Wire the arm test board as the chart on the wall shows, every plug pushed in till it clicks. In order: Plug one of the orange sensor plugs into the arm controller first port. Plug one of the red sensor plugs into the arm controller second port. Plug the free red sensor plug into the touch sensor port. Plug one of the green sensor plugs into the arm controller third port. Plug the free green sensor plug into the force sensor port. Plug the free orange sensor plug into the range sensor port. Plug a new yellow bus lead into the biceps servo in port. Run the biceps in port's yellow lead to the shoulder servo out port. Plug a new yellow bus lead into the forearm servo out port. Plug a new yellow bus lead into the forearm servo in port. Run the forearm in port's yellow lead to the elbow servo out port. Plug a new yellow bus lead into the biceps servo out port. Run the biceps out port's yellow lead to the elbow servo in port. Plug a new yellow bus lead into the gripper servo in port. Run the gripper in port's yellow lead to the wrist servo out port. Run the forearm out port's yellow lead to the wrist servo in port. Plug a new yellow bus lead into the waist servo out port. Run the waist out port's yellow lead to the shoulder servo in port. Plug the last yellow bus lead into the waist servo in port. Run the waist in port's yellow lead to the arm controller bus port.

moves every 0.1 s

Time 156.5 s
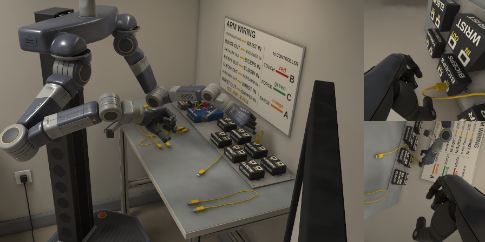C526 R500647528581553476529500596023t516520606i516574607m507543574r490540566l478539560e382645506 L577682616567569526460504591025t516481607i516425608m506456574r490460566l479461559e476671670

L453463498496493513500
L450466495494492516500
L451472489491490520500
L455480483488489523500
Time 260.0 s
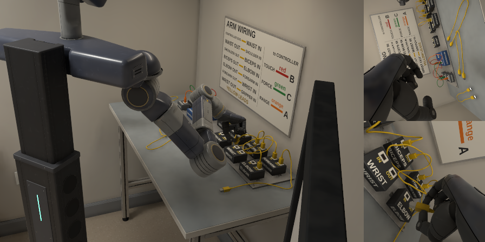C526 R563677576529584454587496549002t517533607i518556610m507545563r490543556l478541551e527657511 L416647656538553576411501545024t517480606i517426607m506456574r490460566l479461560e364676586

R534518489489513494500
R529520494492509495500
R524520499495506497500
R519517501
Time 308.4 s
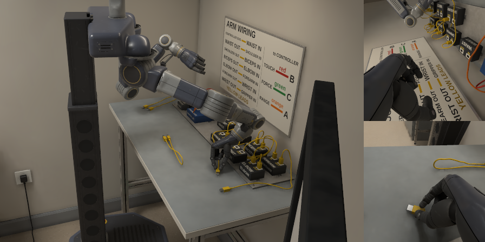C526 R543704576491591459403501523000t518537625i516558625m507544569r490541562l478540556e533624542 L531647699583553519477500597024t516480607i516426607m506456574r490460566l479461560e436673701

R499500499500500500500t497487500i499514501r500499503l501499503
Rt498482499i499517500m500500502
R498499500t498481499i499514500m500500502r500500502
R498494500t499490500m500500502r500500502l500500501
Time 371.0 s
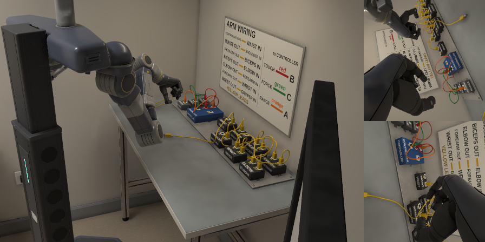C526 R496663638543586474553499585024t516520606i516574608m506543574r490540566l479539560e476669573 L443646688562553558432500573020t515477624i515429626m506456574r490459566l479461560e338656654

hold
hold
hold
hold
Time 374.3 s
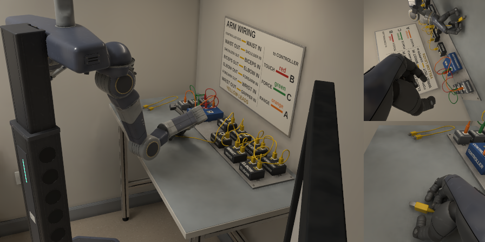C526 R491709645446584501503500600017t517524606i517567608m506543574r490540566l479539560e472675559 L444647688562553558432500573020t515477624i515429626m506456574r490459566l479461560e336656653

R500503499t500503500i500495500
Rt501504500i501495500
Ri501495500
Rt500504500i500495500
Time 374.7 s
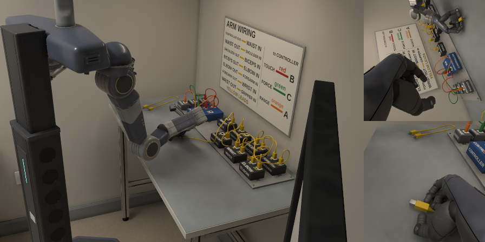C526 R491710645446584501503500600009t518528606i518561608m506543574r490540566l479539560e472675559 L444647688562553558432500573020t515477624i515429626m506456574r490459566l479461560e336656653

Rt500504500i500495500
Rt500504500i501495500
Rt500504500i501495500
Rt500501499i500498499
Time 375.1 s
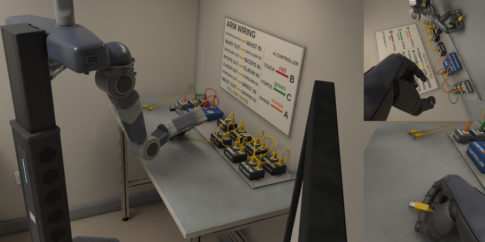C526 R491710645446584501503500600003t518532607i519556609m506543574r490540566l479539560e472675559 L444647688562553558432500573020t515477624i515429626m506456574r490459566l479461560e336656653

R500498499t501507497i501492496m500500498r500501498l500500498
R500491499t501513493i502488492m500500497r500500497l501500497
R500481500t501514493i503486491m500500497
R501471501t501514493i502486491m500500497r500500497l501501497
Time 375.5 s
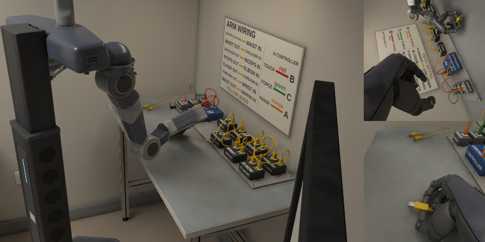C526 R491706645446584502503500600002t518533606i521556609m507544572r491540563l479539557e472675560 L444647688562553558432500573020t515477624i515429626m506456574r490459566l479461560e336656653

R502463502500501499500m500500497r500500497
R505455504500504496500m500500497l500500498
R507449506500507492500m500500497r500500497l500500498
R510445509499510488500
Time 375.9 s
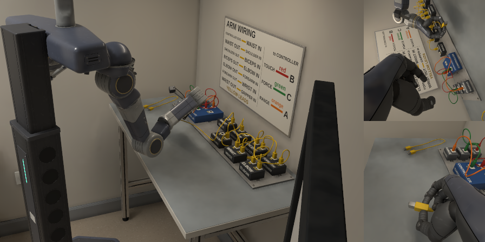C526 R494687648452587505509500600002t517533607i519557609m507544568r491540560l479539554e475673563 L444647688562553558432500573020t515477624i515429626m506456574r490459566l479461560e336656653

R513445511499513486500m500500497r499500497l500501498
R515448512503515483500
R517454511506517481500m500500497r500501498l500501498
R519460509506519479500
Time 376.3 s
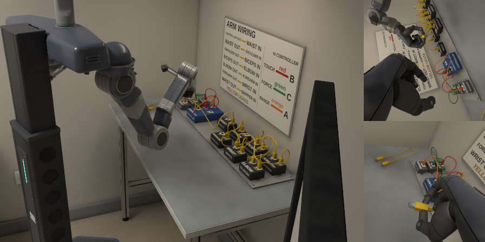C526 R502665653478596516531492595002t517533607i519557609m507544565r490540558l479541552e479669568 L444647688562553558432500573020t515477624i515429626m506456574r490459566l479461560e336656653

R521466508504520477500
R523474505500522477500m500501499r499501499l500501499
R524480502496523478500
R526489495491524480500
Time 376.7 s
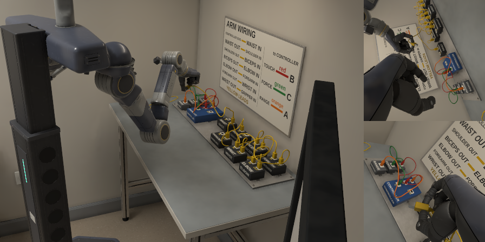C526 R513653656517597517555477581002t517533607i519557609m507544563r490542556l478542551e481666574 L444647688562553558432500573020t515477624i515429626m506456574r490459566l479461560e336656653

R527498489488525483500r500502499
R527507482484524486500
R527516476481523490500
R527525472480521494500
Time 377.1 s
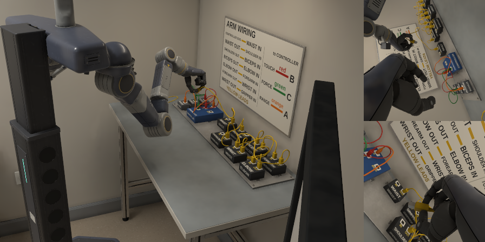C526 R526655648537591484576480561002t517533607i519557609m507545563r490543556l478542551e483662579 L444647688562553558432500573020t515477624i515429626m506456574r490459566l479461560e336656653

R528531471479519498500
R529536472481517499500
R530539475484515499500
R530540481487512499500
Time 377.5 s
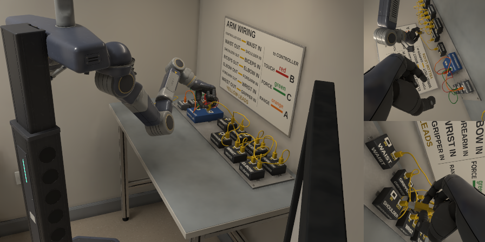C526 R538670635530581450590493543002t517533607i519557609m507545563r490543556l478542551e484661579 L444647688562553558432500573020t515477624i515429626m506456574r490459566l479461560e336656653

R530537488491509498500
R527533495496505497500
R524528500499501498500
R520522502
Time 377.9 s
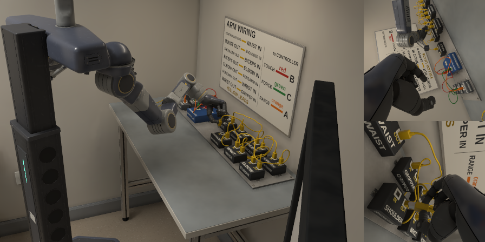C526 R550685632527575440593494535002t517533607i519557609m507545563r490543556l478542551e486659580 L444647688562553558432500573020t515477624i515429626m506456574r490459566l479461560e336656653

R516516503
R509508502
hold
hold
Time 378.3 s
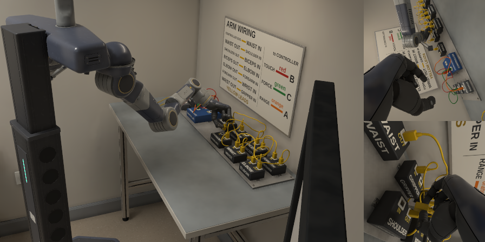C526 R555690633528575440593494535002t517533607i519557609m507545563r490543556l478542551e487657581 L444647688562553558432500573020t515477624i515429626m506456574r490459566l479461560e336656653

R499499499
hold
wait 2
R500499500
hold
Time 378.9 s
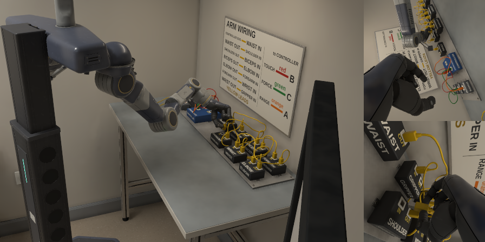C526 R555690633528575440593494536002t517533607i519557609m507545563r490543556l478542551e487657581 L444647688562553558432500573020t515477624i515429626m506456574r490459566l479461560e336656653

hold
hold
R500503497501501499500
R501507496502501498500
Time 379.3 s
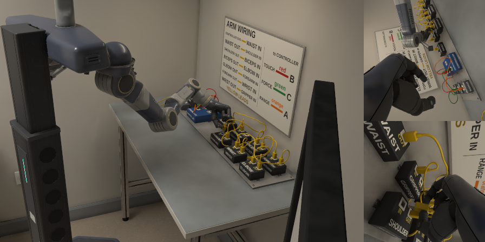C526 R555691633528576441593493535002t517533607i519557609m507545563r490543556l478542551e487657581 L444647688562553558432500573020t515477624i515429626m506456574r490459566l479461560e336656653

R501508497
R500506499
R500504499
R500503498
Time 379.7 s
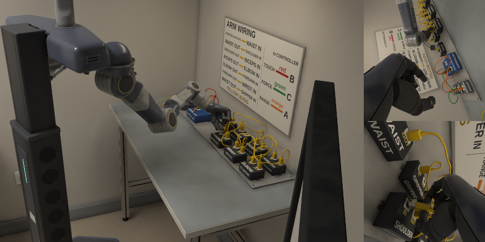C526 R555693633529576441593491535002t517533607i519557609m507545563r490543556l478542551e487658580 L444647688562553558432500573020t515477624i515429626m506456574r490459566l479461560e336656653

R500504498
R499504500
R498503503
R498502504
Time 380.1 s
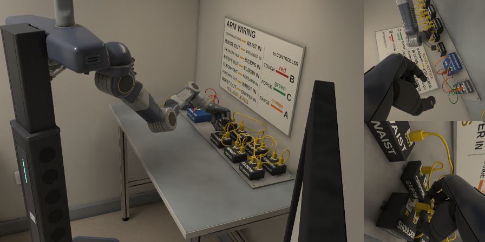C526 R555694633529576441593492535002t516534607i519557609m507545563r490543556l478542551e487658581 L444647688562553558432500573020t515477624i515429626m506456574r490459566l479461560e336656653

R497502505
R497502506
hold
R498503502
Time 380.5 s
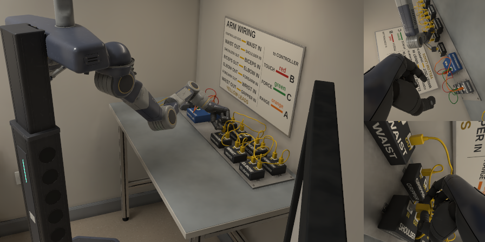C526 R554694635529576441593491534002t515534607i519557609m507545563r490543556l478542551e487657582 L443647688562553558432500573020t515477624i515429626m506456574r490459566l479461560e336656653

hold
hold
hold
R497502501502500498500
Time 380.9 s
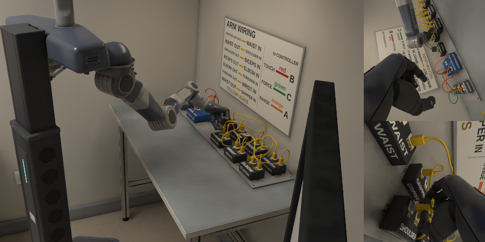C526 R554694635529576442593491534002t514534607i519557609m507545563r490543556l478542551e487657582 L444647688562553558432500573020t515477624i515429626m506456574r490459566l479461560e336656653

R496502501503500495500t505518490i504481487
R496503501503499495500t505519489i504480486
R497505501502499497500t505519488
R498507500501500498500t506520488i505479485
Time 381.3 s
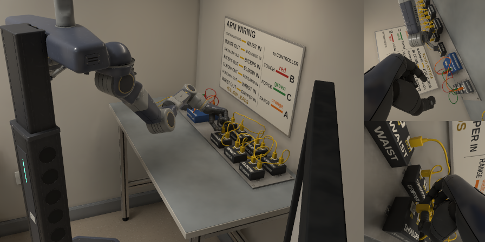C526 R554695636534576444592484535002t514534607i518557609m507545563r490543555l478542551e485659581 L444647688562553558432500573020t515477624i515429626m506456574r490459566l479461560e336656653

R498508500
R498509500
R498510499
R498511499
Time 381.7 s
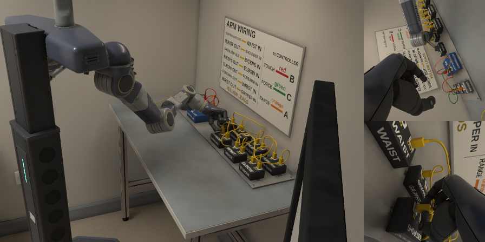C526 R553696636535575445592482535002t513534606i518557610m507545563r490543555l478542551e485659581 L443647688562553558432500573020t515477624i515429626m506456574r490459566l479461560e336656653

R498513498
R498511498
R498510498
R498511498
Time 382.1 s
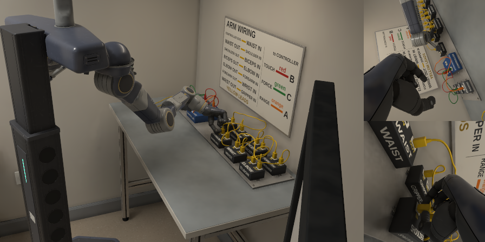C526 R553697636535575445592482534002t513534606i518557610m507545563r490543555l478542551e485659581 L443647688562553558432500573020t515477624i515429626m506456574r490459566l479461560e336656653

hold
hold
hold
hold
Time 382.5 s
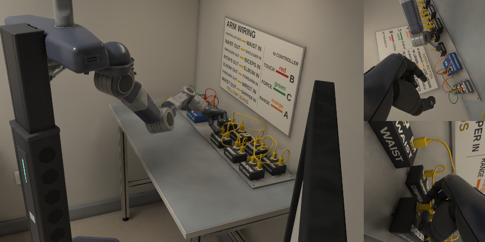C526 R553697636535576445592482534002t513534606i518557610m507545563r490543555l478542551e485659581 L443647688562553558432500573020t515477624i515429626m506456574r490459566l479461560e336656653

R499503498t507519489
R500497499500500500500t506513493i503485489m500500502r500499502l500499501
R500496499t504499499i500501496m500500506r500499504l501499503
R499495500t503491500i498515498m500501508r500496507l501498507
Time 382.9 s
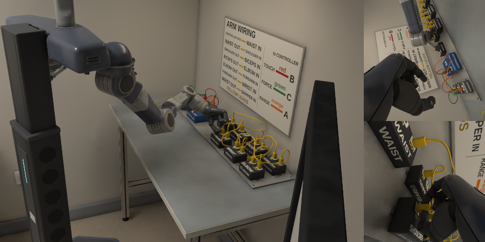C526 R553696636535576445592483534003t515533606i519558608m507544567r490542558l478541553e485659581 L444647688562553558432500573020t515477624i515429626m506456574r490459566l479461560e336656653

R498490501t502486500i497518498m500498508r500498506l501498507
R496483502t501486500i498515500m500500506r500499505
R493476501500498501500t500493500i499506500m500499504r500500503e504498499
R489470500500496502500t500499500i500501500r500500502l500500502
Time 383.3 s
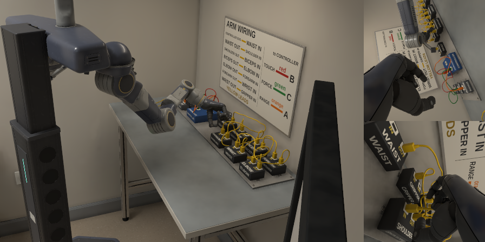C526 R551688637536576446592483536025t517519606i516575607m507544574r490540564l479539559e485659581 L444647688562553558432500573020t515477624i515429626m506456574r490459566l479461560e336656653

R485466496501490504500i500499500r500500502l500500501
R482464491502482506500
R480465487502477508500
R479468486501476509500
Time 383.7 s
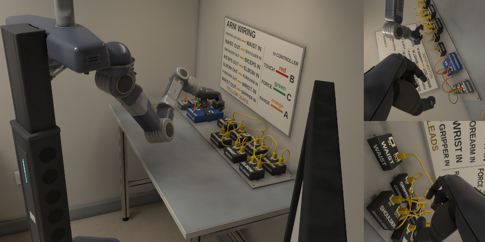C526 R543673634542581459579490560023t517520606i516574607m507543575r490540566l479539560e485665572 L444647688562553558432500573020t515477624i515429626m506456574r490459566l479461560e336656653

R479474486500477509500
R479479486499478509500
R478483486499481508500
R480487488499485506500
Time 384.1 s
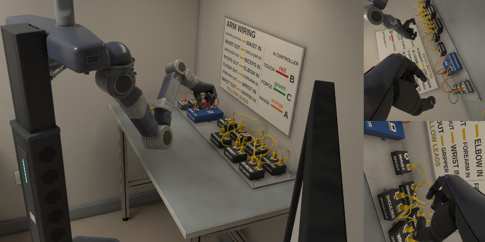C526 R533664629543586472557498582023t517520606i516574607m507543575r490540566l479539560e483668565 L444647688562553558432500573020t515477624i515429626m506456574r490459566l479461560e336656653

R487494492499492504500
R496498497
R500500499500500500500
R501500499500500500500
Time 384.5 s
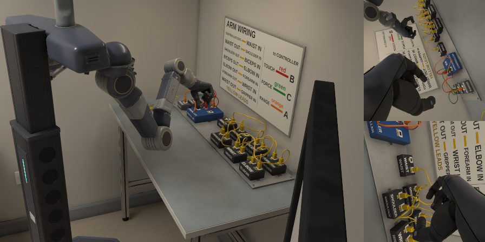C526 R531663629543586473553500585023t517520606i516574607m507543575r490540566l479539560e483669564 L444647688562553558432500573020t515477624i515429626m506456574r490459566l479461560e336656653

hold
hold
B501499505
B502496513
